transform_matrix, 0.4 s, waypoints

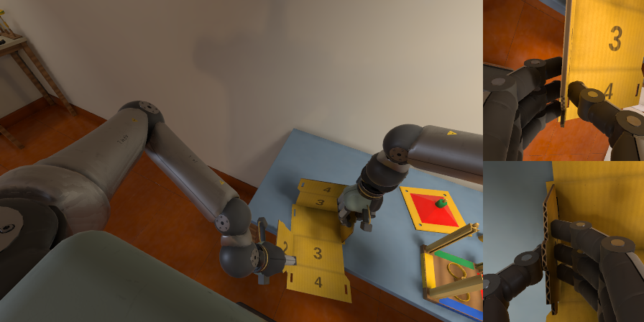R 523 -126 92, 1 -1 -100, -24 97 -1, 0, tips 0 -17 143, 23 -3 145, 0 -3 145, -23 -3 145. L 333 10 54, 39 -37 -84, 21 -86 47, 0, tips 0 12 145, 23 -7 147, 0 -6 147, -23 -5 147. Base. Camera 122 34 702, 58 27 -77, 43 -90 0
right matrix: -0.970 -0.242 0.013 0.523 -0.242 0.970 -0.011 -0.126 -0.010 -0.014 -1.000 0.092; gripper: 0.000; thumb: 0.000 -0.017 0.143; index: 0.023 -0.003 0.145; middle: 0.000 -0.003 0.145; ring: -0.023 -0.003 0.145
left matrix: 0.896 0.207 0.394 0.333 0.360 -0.857 -0.369 0.010 0.261 0.472 -0.842 0.054; gripper: 0.000; thumb: 0.000 0.012 0.145; index: 0.023 -0.007 0.147; middle: 0.000 -0.006 0.147; ring: -0.023 -0.005 0.147
base: 0.000 0.000 0.000

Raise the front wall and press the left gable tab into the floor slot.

right matrix: -0.970 -0.242 0.005 0.521 -0.242 0.970 -0.007 -0.127 -0.004 -0.008 -1.000 0.083; thumb: 0.000 0.009 0.129; index: 0.023 -0.017 0.138; middle: 0.000 -0.016 0.138; ring: -0.023 -0.016 0.137
left matrix: 0.910 0.230 0.345 0.339 0.302 -0.938 -0.169 -0.006 0.285 0.258 -0.923 0.062; thumb: 0.000 0.001 0.140; index: 0.023 -0.001 0.143; middle: 0.000 0.002 0.143; ring: -0.023 0.000 0.144
